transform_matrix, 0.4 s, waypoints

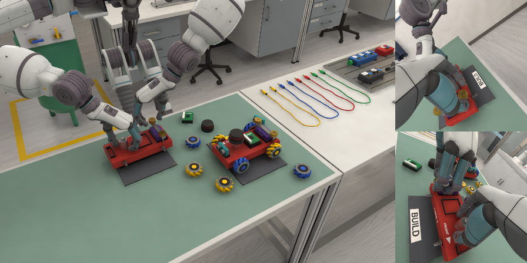R 563 -282 76, -1 0 -100, 65 76 0, 37, tips 21 29 153, 34 86 155, 9 87 154. L 521 -158 108, -1 -5 -100, 5 100 -5, 36, tips 21 -30 153, 33 -86 154, 9 -86 155. Base. Camera 1369 -455 780, -67 38 -64, 50 86 -1
right matrix: -0.762 0.647 -0.006 0.563 0.647 0.762 0.001 -0.282 0.005 -0.003 -1.000 0.076; gripper: 0.037; thumb: 0.021 0.029 0.153; index: 0.034 0.086 0.155; middle: 0.009 0.087 0.154
left matrix: -0.999 0.051 -0.011 0.521 0.051 0.998 -0.045 -0.158 0.009 -0.046 -0.999 0.108; gripper: 0.036; thumb: 0.021 -0.030 0.153; index: 0.033 -0.086 0.154; middle: 0.009 -0.086 0.155
base: 0.000 0.000 0.000

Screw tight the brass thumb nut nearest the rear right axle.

right matrix: -0.753 0.658 -0.007 0.562 0.658 0.753 -0.001 -0.284 0.004 -0.006 -1.000 0.064; gripper: 0.044; thumb: 0.022 0.026 0.154; index: 0.034 0.093 0.156; middle: 0.008 0.088 0.155
left matrix: -0.970 -0.243 0.001 0.522 -0.242 0.969 -0.043 -0.158 0.009 -0.042 -0.999 0.104; thumb: 0.022 -0.030 0.153; middle: 0.008 -0.085 0.155
